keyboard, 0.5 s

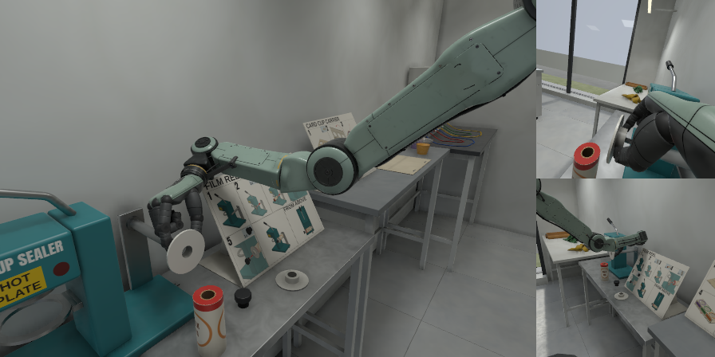R -179 332 564, 16 83 -54, -61 -35 -71, 18, tips 20 30 148, 21 81 150, 8 54 76, -14 51 67. Base. Camera 1297, 0 32 95, 100 1 0

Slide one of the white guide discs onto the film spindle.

> a18 w15 i1 e1 j1 x15
